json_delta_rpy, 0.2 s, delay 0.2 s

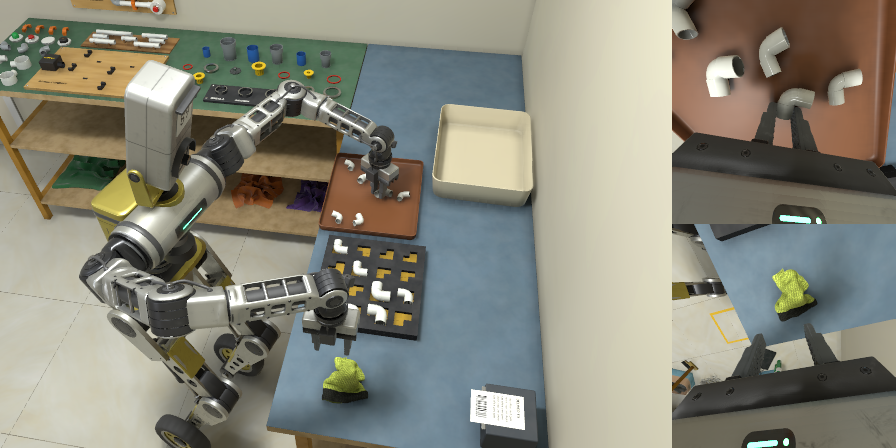R 533 -110 184, 0 0 -100, 97 26 0, 55. L 372 529 25, 0 0 -100, 96 -29 0, 21. Base. Camera 855 -704 1292, -31 61 -73, 90 44 -2

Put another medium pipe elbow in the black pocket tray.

{"left": {"position": {"x": -0.5, "y": -2.6, "z": 26.4}, "rotation": {"roll": 0.2, "pitch": -0.1, "yaw": -1.3}, "grip": 0.00}}
